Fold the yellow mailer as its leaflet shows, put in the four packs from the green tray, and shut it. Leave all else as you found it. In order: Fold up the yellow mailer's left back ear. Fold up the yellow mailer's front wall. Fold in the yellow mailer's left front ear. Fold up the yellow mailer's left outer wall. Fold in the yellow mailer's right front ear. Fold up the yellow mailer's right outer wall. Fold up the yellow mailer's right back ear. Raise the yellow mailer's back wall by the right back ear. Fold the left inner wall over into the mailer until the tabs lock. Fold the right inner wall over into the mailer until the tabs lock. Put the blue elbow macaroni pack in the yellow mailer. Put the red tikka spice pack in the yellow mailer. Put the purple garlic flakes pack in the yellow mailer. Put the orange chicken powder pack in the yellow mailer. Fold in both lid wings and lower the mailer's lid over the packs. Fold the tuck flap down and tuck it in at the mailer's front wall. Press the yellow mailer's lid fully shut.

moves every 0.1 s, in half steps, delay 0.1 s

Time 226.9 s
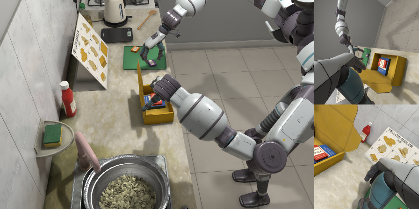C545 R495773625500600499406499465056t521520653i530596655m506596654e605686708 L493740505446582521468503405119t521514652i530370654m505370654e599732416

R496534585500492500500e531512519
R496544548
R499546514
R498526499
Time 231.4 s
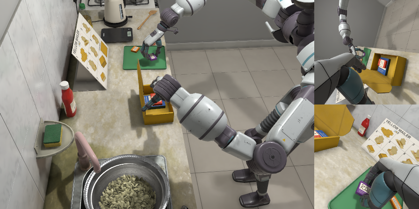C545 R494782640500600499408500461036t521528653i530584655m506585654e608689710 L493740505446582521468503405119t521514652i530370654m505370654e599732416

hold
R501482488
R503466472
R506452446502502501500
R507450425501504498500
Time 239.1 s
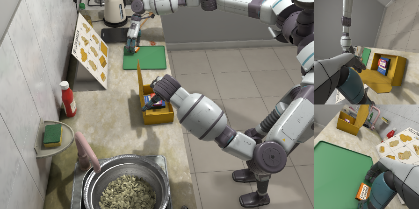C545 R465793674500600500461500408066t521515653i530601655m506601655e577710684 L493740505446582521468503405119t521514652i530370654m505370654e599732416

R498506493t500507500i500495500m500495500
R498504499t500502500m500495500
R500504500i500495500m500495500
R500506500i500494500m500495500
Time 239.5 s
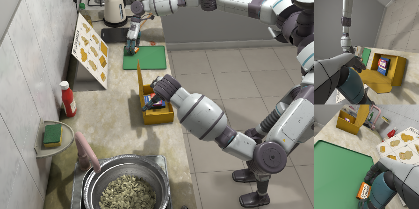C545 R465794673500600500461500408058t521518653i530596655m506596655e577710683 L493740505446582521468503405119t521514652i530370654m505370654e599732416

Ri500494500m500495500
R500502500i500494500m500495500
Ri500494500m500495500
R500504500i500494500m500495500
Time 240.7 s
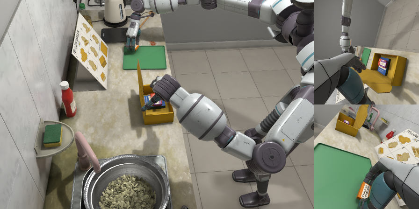C545 R465786673500600500461500408046t521519653i530585655m506586655e578706686 L493740505446582521468503405119t521514652i530370654m505370654e599732416

R501472498
hold
hold
R499502502
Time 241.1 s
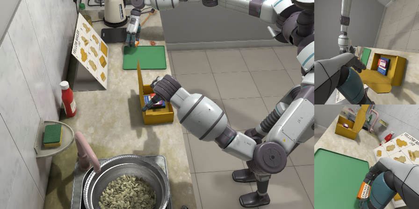C545 R465782673500600500461500408046t521519653i530585655m506585655e579705687 L493741505446582521468503405119t521514652i530370654m505370654e599732416

hold
hold
R503486490e504484505
R504470475
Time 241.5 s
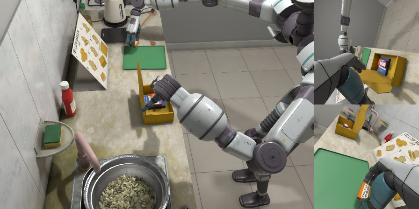C545 R465781672500600500461500408046t521519653i530585655m506585655e579703687 L493740505446582521468503405119t521514652i530370654m505370654e599732416

R509454452500504500500
R521452430500508500500
R530462415500514500500e546464542
R537480405500520500500e545468540
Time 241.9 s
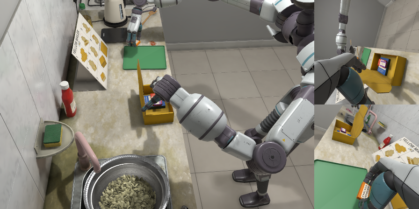C545 R469772659500600501455501411046t521519653i530585655m506585655e586696694 L493740505446582521468503405119t521514652i530370654m505370654e599732416

R541492400497522500500e540474533
R539494399497522500500e533474526
R540494402497522500500e522476517
R541496400497522500500e519472512
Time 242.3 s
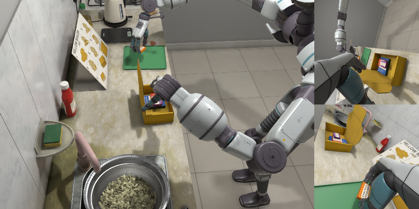C545 R479771637500600500441500420046t521519653i530585655m506585655e593690700 L493741505446582521468503405119t521514652i530370654m505370654e599732416

R539492399499524502500
R542494399500524500500
R541494400498522499500
R538492401498522499500e484468485
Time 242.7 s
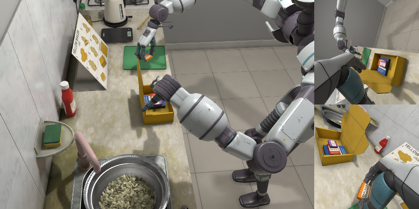C545 R488769615500600500427500431046t521519653i530585655m506585655e593683700 L493740505446582521468503405119t521514652i530370654m505370654e599732416

R538494401498524499500e475464476
R537496400499524502500e472474474
R532492399499526502500e462480464
R531502398498530499500e451492455
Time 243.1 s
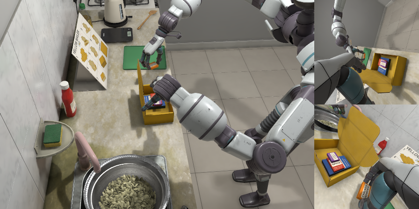C545 R497768593500600500416500446046t521519653i530585655m506585655e587677693 L493740505446582521468503405119t521514652i530370654m505370654e599732416

R520500395500534500500e441496442
R513502394500536500500e434502432
R510502395500536500500e431502422
R511512397500536500500e429510412
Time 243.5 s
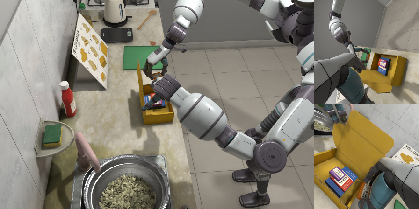C545 R501769571501600500405501469046t521519653i530585655m506585655e573677679 L493741505446582521468503405119t521514652i530370654m505370654e599732416

R501530423499528502500e441518422
R494556455500516500500e459530446
R489566481500506500500e474536468
R488562496e485536481
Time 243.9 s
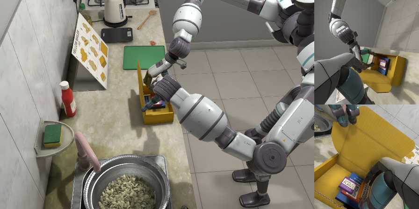C545 R501779559501600500401501483046t521519653i530585655m506585655e564683666 L493741504446582521468503405119t521514652i530370654m505370654e599732416

R492546501e493526492
R499530502t500511499i499493499m500497499
R502518501t500504500i500497500m500499500
R500508500t500499500i501500500m500501500
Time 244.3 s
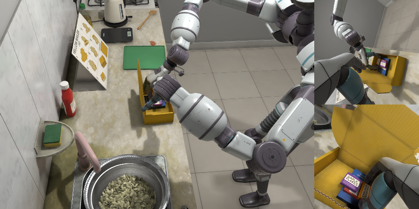C545 R499786559500600500401500483047t521518653i530585655m506585655e563687665 L493740505446582521468503405119t521514652i530370654m505370654e599732416

R500508500i500501500
Rm500501500
Rt500499500i500501500m500502500
Rt500498500i500503500m500504501
Rt501495500i500507500m500509501
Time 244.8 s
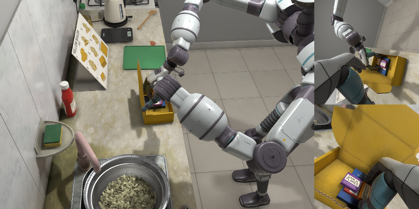C545 R499786559500600500401500483050t521516653i530587655m506586654e562687664 L493740505446582521468503405119t521514652i530370654m505370654e599732416

Ri500511500m500516501
Rt500499500m500517501
Rt500502500m500506500
Rt500503500m500498500
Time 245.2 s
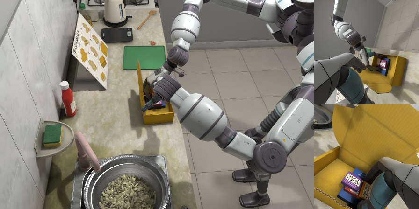C545 R499787559500600500401500483067t521513653i530597655m506602655e562688664 L493740505446582521468503405119t521514652i530370654m505370654e599732416

R500496500t500503500m500496500
R500490500t500503500
R503476502t500503500
R506460505
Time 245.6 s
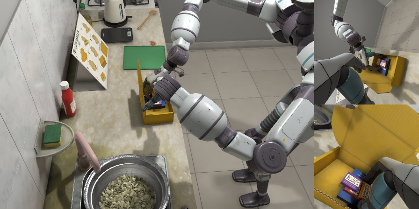C545 R499785559500600500401500483062t522516653i530598655m506598655e563686665 L493740505446582521468503405119t521514652i530370654m505370654e599732416

R514438511502498501500e517460521
R519426517502492504500e525452529
R514434518502482507500e529458535
R504456518504472508500t500498500i499502500m500502500 Lt500494502i500502501m500502500
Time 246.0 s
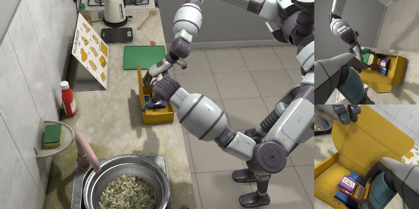C545 R502771561497600501402498479060t522518653i530598655m506598655e568678671 L493740505446582521468503405119t521514652i530370654m505370654e599732416

R493472515504466511500t500495500i499506500m500506500 L499504502t500490501i500505501m500506500
R487476513506466512500t500491500i500509500m500509500 L496504502t500488501i500508501m500509500
R487484513506466512500t500490500i500510500m500510500 L495506504t500490500i500509500m500510500
R489484511504466511500t500489500i500510500m500510500 L496506502499500502500t500496500i500509500m500505500
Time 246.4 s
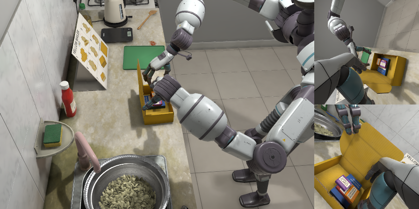C545 R501765565488599503411491455074t522511653i530606655m506605655e573675678 L492741505446582521468503405104t522502653i530378655m505378654e599733416

R490486513504466511500m500507500e520484520 L498508503t500498500i500504500m500505500
R490484513503466512500e519482517 L496510505500502503500t500499500i500499500m500501500
R489484511503466512500 L494510505500502503500t500494500i500501500m500502500
R487486513504466511500 L492512504t500499500i500501500m500502500
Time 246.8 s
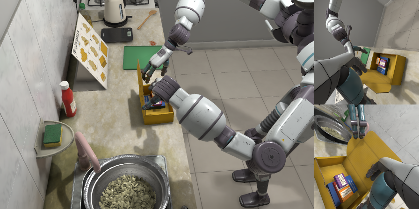C545 R498761567478598502427485433091t522502653i530614655m506614655e577672682 L492743506445581521467502406095t522498653i530383655m506383654e598734417

R487486513506466512500 L495514504499500502500t500498500
R487484513506466512500e512478507 L495510504t500502500i500501500m500502500
R490486513504466511500e511490509 L496508502500500503500
R490488513504466511500e511496511 L496508502
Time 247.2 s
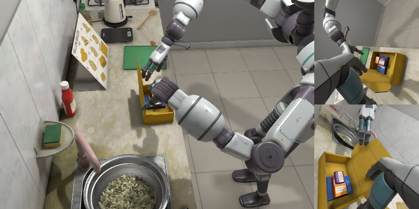C545 R495758570469595499449482416092t522502653i530614655m506614655e580668684 L490745507444580521467501406092t522497653i530385655m506385654e598735418

R489486511504468511500e509482504 L499506502499500502500
R490488510503472510500e506480499 L499504502
R490490510503474510500e507510510
R491490508506474509500e507554523
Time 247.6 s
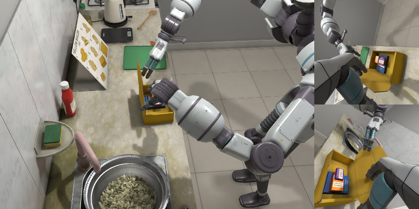C545 R492755572462592493471481406092t522502653i530614655m506614655e581667685 L490746507443580520467501406092t522498653i530385655m506385654e598735418

R490490513506472509500e510580530
R489488514504468511500e509576524 L498500503
R488486516503466512500
R487484513505464514500
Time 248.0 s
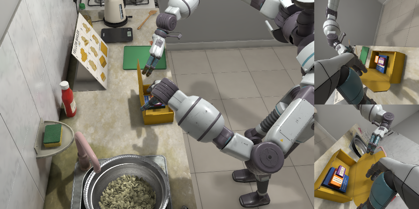C545 R489752574457589487494483402092t522502653i530614655m506614655e583682691 L489746507443580520467501406092t522498653i530385655m506385654e598735418

R489488511506464512500
R486486512506466512500
R485486513506466512500
R485486513505466514500e489518491
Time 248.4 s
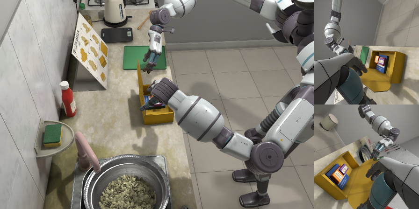C545 R486749577453586478522487403092t522502653i530614655m506614655e582691691 L490746507443580520467501406092t522498653i530385655m506385654e598735418

R486486515505466514500e487512487
R486486515506466512500e484510485
R485484513506466512500e482506481
R486492512507468510500
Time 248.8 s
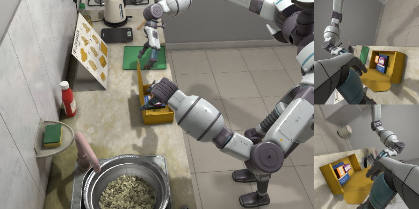C545 R483745579452582468547494412092t522502653i530614655m506614655e579694688 L489746507443580520467501406092t522498653i530385655m506385654e598735418

R486484509504472511500
R492494507504484505500
hold
R500498500500500500500
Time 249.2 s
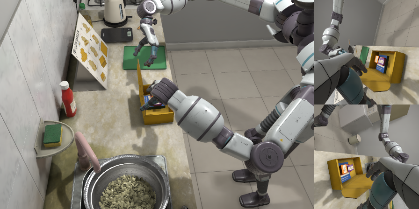C545 R481743581453580462562499421092t522502653i530614655m506614655e577694685 L489747507443580520467501406092t522498653i530385655m506385654e598735418

hold
hold
hold
hold
hold
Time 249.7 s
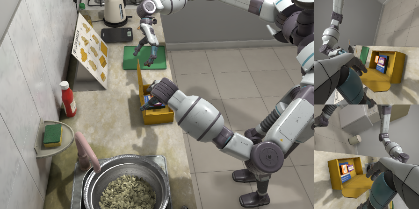C545 R481743581453580462562499421092t522502653i530614655m506614655e577695685 L489747507443580520467501406092t522498653i530385655m506385654e598735418

R499502502
hold
hold
hold
R490518490 L489516504
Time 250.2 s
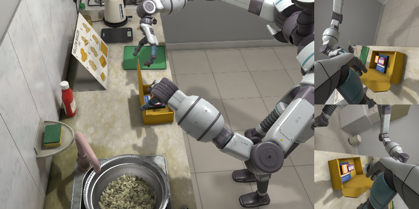C545 R481743581453580462562499421092t522502653i530614655m506614655e577695685 L489746507443580520467501406092t522498653i530385655m506385654e598735418

R479534481t500502500i500501500m500498500 L478530509t500499500i500501500m500502500
R473544477t500505500i500498500m500495500e476514472 L479530514t500496500i500504500m500505500
R474538478t500505500i500498499 L485518516500498500500m500505500
R487524477t500505500m500496500 L495506516t500496500i500504500m500505500
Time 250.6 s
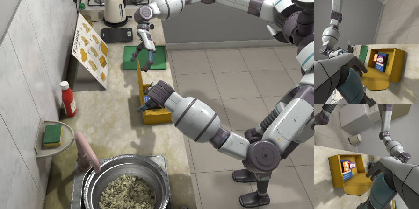C545 R476751576453580462562498421085t522506653i530612655m506610655e573698680 L485752510443580520467501405086t522495653i530389655m506390654e596737422

R500514480502502501500i500497500 L502504517500496500500t500497500i500504500
R506500482502504501500t500501500i500499500 L504498518500494503500i500501500m500501500
R508500483500506500500t500506500i500495500m500498499 L505498516500494503500t500493500i500504500m500502500
R510502487500508500500t500502500i500497500m500497500 L506500512500490500500t500487500i500508500m500505500
